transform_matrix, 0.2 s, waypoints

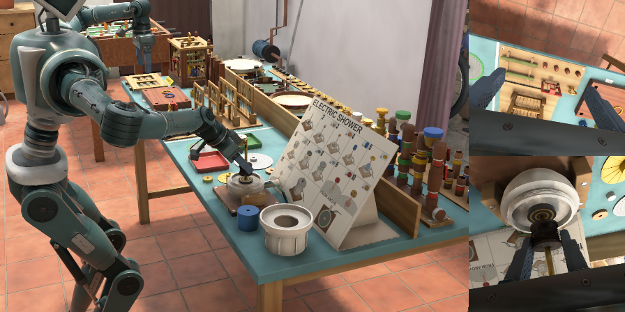R 475 -377 109, 64 -1 -77, 3 100 1, 37. L 360 294 253, 0 0 -100, 0 100 0, 110. Base. Camera -124 -1718 791, 35 84 -41, 92 -39 0
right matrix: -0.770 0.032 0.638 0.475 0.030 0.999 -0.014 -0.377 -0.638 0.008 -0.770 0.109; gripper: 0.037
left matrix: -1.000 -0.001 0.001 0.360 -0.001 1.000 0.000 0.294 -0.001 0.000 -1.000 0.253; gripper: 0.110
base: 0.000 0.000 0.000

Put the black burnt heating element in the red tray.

right matrix: -0.769 0.033 0.638 0.475 0.032 0.999 -0.014 -0.377 -0.639 0.010 -0.770 0.116; gripper: 0.027
left matrix: -1.000 -0.001 0.001 0.360 -0.001 1.000 0.000 0.293 -0.001 0.000 -1.000 0.253
